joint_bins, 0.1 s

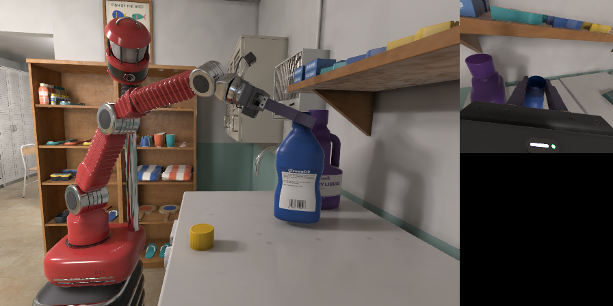R joints -51 30 49 28 36 -29, 509 718 1354, 35 86 -37, 93 -37 0, 44. Camera 1076 467 1360, -98 11 -14, 11 99 3

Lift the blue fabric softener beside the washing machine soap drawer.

129 118 143 134 126 120 67
